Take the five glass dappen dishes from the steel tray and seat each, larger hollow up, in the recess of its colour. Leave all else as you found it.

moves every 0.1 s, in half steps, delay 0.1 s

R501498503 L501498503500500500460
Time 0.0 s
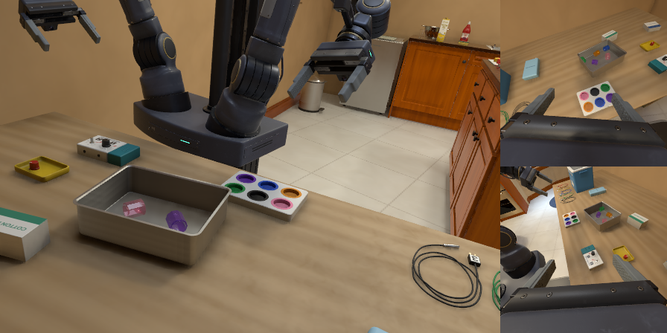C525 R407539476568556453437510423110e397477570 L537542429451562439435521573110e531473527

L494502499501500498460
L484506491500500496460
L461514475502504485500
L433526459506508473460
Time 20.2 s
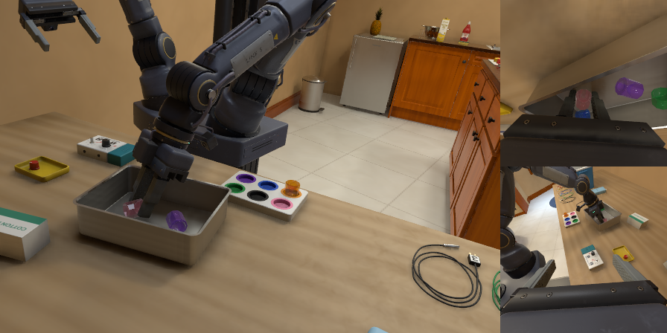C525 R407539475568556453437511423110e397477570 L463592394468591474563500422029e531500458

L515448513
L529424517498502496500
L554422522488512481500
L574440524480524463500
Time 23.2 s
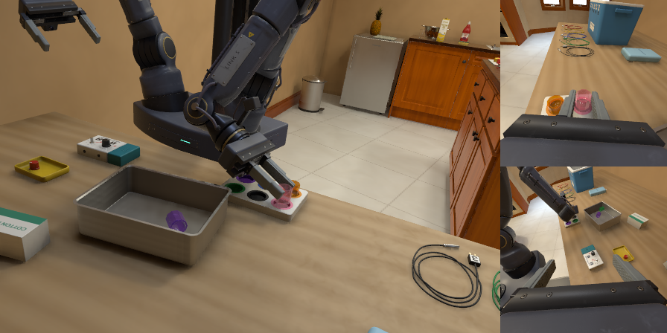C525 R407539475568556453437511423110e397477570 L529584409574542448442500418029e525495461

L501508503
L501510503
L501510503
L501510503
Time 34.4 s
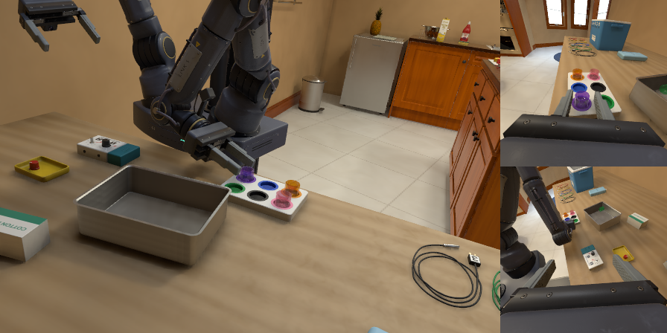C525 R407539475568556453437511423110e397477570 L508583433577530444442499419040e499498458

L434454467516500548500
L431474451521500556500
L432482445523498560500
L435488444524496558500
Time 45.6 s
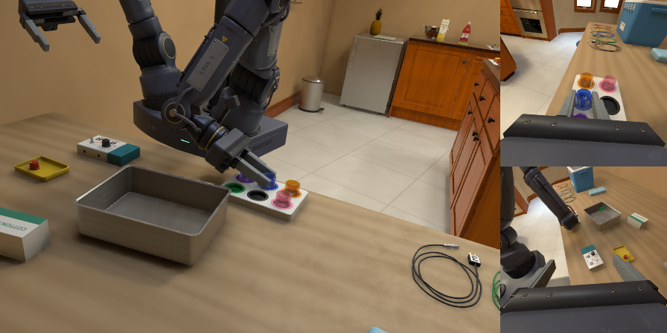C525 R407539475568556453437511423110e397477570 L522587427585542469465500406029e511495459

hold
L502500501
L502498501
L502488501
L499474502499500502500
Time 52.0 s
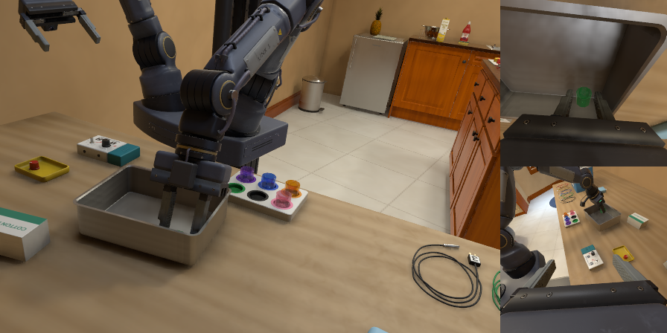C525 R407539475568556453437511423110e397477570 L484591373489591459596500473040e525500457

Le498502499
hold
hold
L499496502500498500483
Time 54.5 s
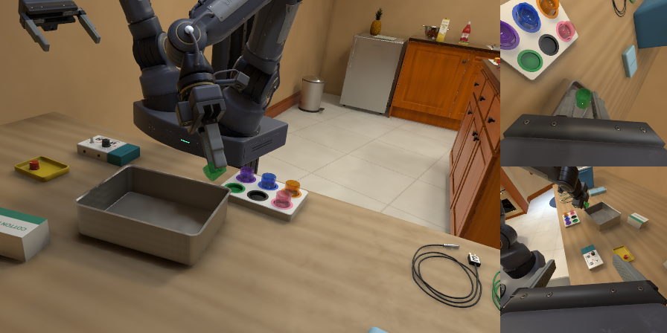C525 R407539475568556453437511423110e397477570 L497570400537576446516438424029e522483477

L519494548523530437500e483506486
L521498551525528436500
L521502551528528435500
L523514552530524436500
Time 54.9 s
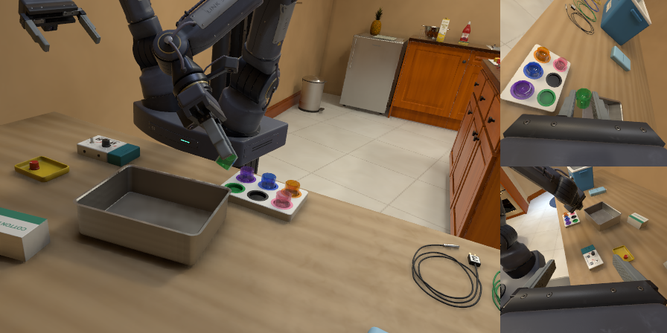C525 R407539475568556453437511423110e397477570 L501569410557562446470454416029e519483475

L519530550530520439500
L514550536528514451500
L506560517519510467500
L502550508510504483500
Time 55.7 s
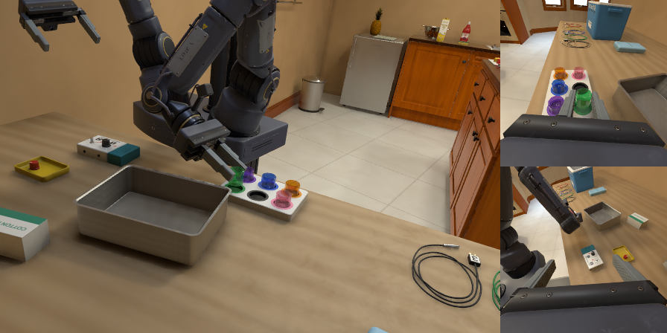C525 R407539475568556453437511423110e397477570 L505583421574542448443500418029e504493462

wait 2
L500500500
L500504500
L501508503
L501508503500502500500
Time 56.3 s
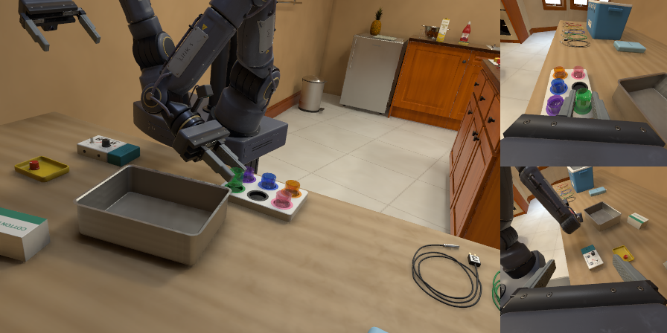C525 R407539475568556453437511423110e397477570 L505583420574542448443500418029e504493462

L502508501
L502508501
L501508503
L501508503
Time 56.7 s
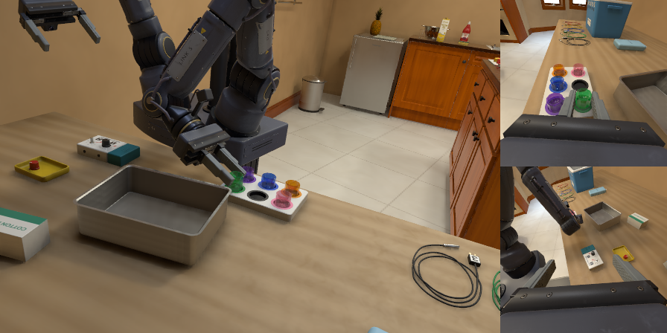C525 R407539475568556453437511423110e397477570 L505585420574542447442500418029e503494461

L502508501
L500508500
L500508500
L499510502
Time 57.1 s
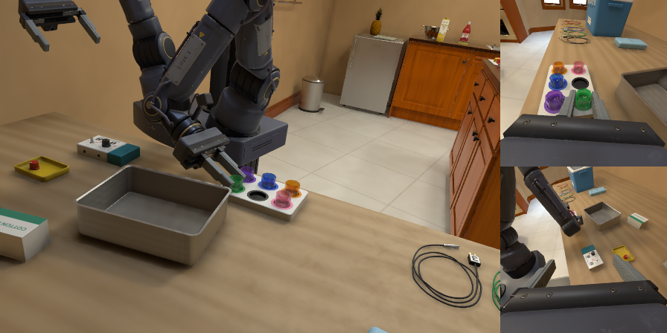C525 R407539475568556453437511423110e397477570 L505587420574542447442500418029e502496460

L502498501500500500500
L502500501502500501500
hold
hold
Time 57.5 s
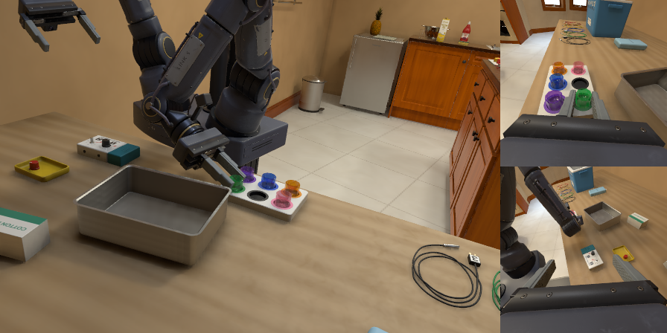C525 R407539475568556453437511423110e397477570 L505587420574542448442500418029e501496460

hold
hold
L499500502500500500511
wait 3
L501500503501500503500
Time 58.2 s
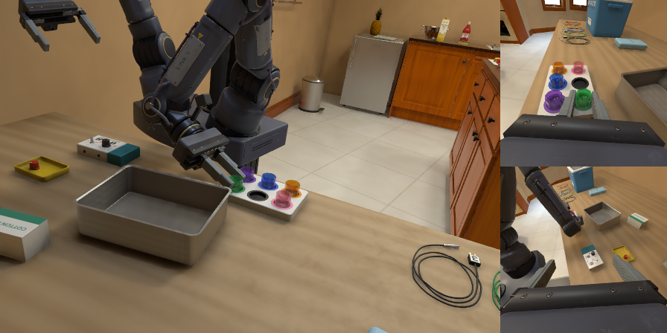C525 R407539475568556453437511423110e397477570 L505587420574542448442500418033e501496460

L501498503
L501496503500500500500
L498490503
L494480506
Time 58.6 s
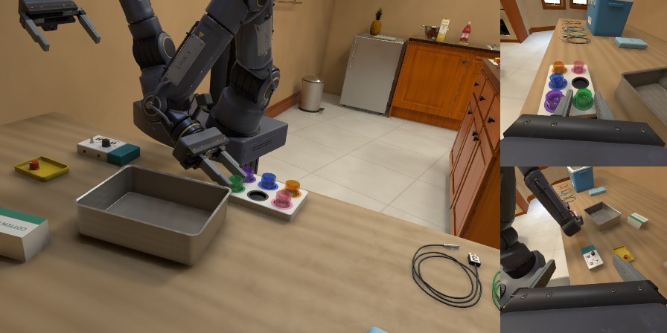C525 R407539475568556453437511423110e397477570 L505587421574542448442500418040e502496460

L483454513
L474428522
L469414526
L467414525
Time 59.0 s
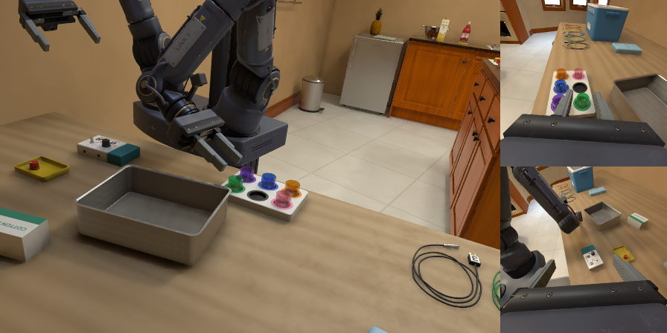C525 R407539475568556453437511423110e397477570 L501576424574542448442500418040e503491465

L477436517
L487458511
L494478506
hold
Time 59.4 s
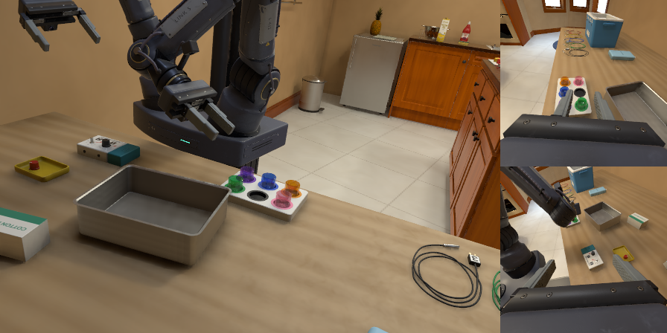C525 R407539475568556453437511423110e397477570 L496564427574542448442500418040e507484473

hold
hold
hold
hold
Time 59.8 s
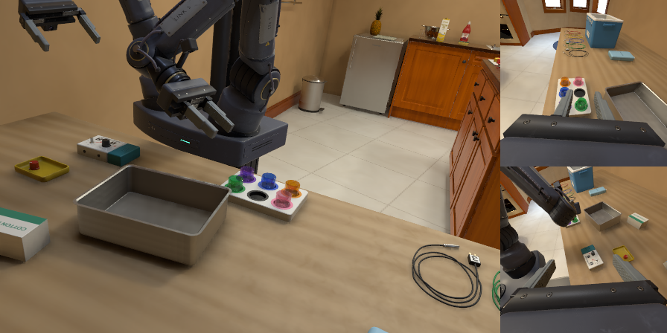C525 R407539475568556453437511423110e397477570 L496563427574542448442500418040e507484473

L502500501
hold
hold
hold
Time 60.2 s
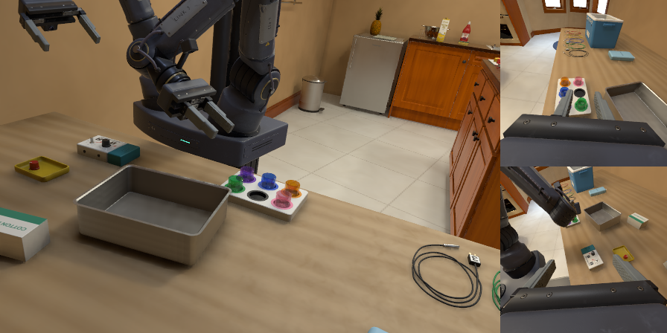C525 R407539475568556453437511423110e397477570 L496563427574542448442500418040e507484473

done
